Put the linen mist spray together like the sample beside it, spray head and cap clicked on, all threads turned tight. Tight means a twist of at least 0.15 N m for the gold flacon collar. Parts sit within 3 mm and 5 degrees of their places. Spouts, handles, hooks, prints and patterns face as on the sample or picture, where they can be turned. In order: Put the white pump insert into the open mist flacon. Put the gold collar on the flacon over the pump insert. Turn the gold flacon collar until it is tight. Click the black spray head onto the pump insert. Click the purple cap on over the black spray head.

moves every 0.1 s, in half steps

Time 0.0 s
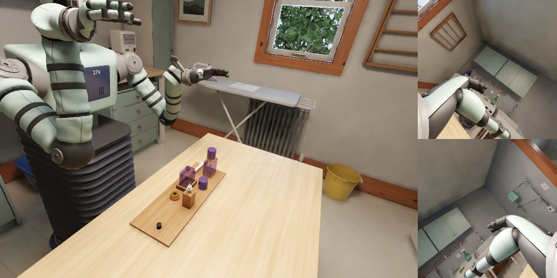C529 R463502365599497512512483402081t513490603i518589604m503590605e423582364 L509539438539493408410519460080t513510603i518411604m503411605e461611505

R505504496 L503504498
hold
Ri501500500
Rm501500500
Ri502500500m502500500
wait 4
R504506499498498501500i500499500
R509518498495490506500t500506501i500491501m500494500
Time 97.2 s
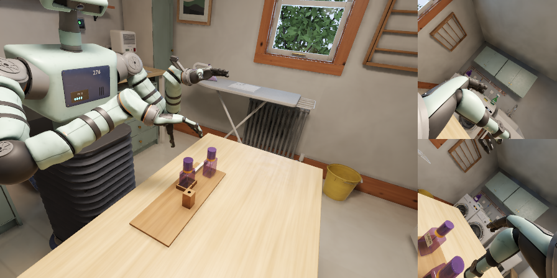C529 R489584399550586498586450497081t513490603i520588605m505589606e406575340 L509539438539493408410519460080t513510603i518411604m503411605e461611505

hold
hold
hold
hold
hold
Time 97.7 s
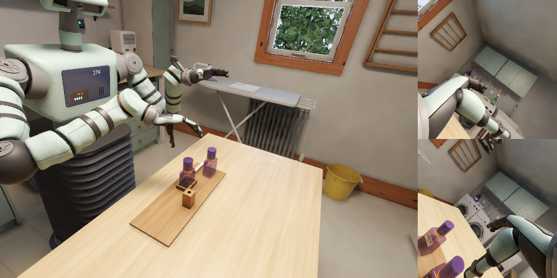C529 R489584399550586498586450497081t513490603i520588605m505589606e406575340 L509539438539493408410519460080t513510603i518411604m503411605e461611505

done
